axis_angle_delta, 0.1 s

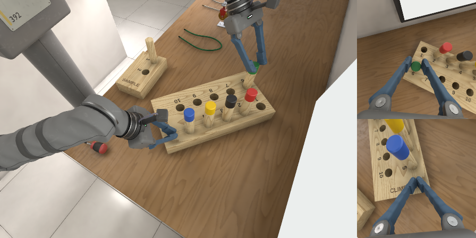R 683 -162 917, 37 44 -82, 61 -78 -14, 0. L 858 116 1011, 53 -22 -82, -52 -85 -10, 28. Camera 836 -376 1427, -26 45 -85, 92 39 -7

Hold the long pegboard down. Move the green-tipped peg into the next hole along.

right position: 0.0 0.0 -1.2; rotation: -0.06 1.00 -0.06 0.6; gripper: 0.0
left position: 0.2 0.1 0.2; rotation: 0.99 0.16 0.00 0.5; gripper: 4.4
